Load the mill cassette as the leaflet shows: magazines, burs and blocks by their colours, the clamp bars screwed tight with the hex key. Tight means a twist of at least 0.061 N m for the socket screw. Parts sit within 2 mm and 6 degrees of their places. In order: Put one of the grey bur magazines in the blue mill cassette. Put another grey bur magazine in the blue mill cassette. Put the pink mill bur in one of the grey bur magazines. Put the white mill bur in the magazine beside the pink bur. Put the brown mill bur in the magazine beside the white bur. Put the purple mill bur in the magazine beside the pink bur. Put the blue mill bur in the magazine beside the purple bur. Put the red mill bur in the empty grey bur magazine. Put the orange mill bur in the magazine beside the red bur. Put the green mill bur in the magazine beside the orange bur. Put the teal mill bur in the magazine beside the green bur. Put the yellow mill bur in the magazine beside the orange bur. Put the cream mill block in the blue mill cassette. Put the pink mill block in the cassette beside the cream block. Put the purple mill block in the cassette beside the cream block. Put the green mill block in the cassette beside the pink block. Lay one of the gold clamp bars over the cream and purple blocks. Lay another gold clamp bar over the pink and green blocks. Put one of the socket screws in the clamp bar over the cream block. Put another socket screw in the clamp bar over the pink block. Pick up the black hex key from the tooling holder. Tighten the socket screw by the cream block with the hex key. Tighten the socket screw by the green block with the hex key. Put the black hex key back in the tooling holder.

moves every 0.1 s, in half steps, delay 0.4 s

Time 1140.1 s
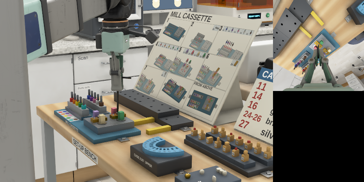C514 R489566526502600499467500406003e478512504

R500500500500642500500
R500500500500600500500
R500500500500554500500
hold
hold
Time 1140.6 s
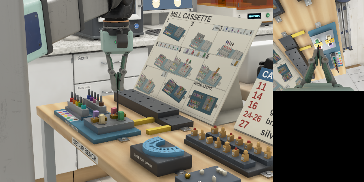C514 R489566526500600498400500499003e480512505

hold
hold
R500494500500484498500
R500486500500464498500
R500486500500424500500
R500490500500390500500
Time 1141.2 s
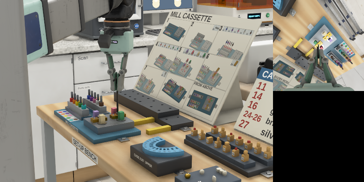C514 R489566526499600498403500523003e480512504

R500498500500366500500
R500500500500356500500
R500500500500354500500
R500500500500354500500
R500500500500354500500
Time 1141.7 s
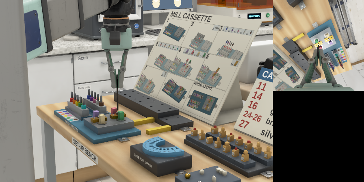C514 R489564526500600498401500486003e479511505

R500500500500352500500
R502500502500352500500
R500500502500352500500
R500500500500354500500
R500500500498354500500
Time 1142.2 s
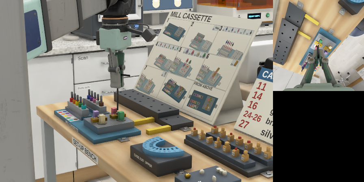C514 R489564526502600500476500403003e478511503

R500500500498352500500
R500502500500352500500
R500502500500352500500
R498500500500354500500
R498500500500352500500
